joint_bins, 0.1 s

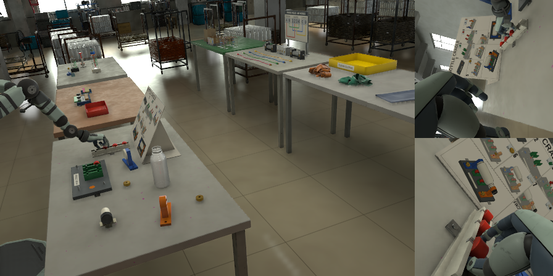R joints 117 -6 4 95 26 28 28, 623 -229 28, 29 -11 -95, 90 -32 31, 12, tips 13 22 104, 12 56 106, 6 37 56, -8 34 51. L joints 126 60 50 121 19 7 -100, 524 157 173, 47 -5 -88, -43 86 -28, 30, tips 13 -10 105, 13 -68 105, 5 -36 62, -8 -34 55. Torso joints 666. Base. Camera -47 -1965 794, 57 72 -40, 75 -65 -10

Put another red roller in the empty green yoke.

130 128 128 129 128 127 128 0 128 128 128 128 127 127 128 128 127 128 128 128 128 128 128 128 128 128 128 96 128 128 128 128 128 128 128 128 128 128 128 128 128 128 128 128
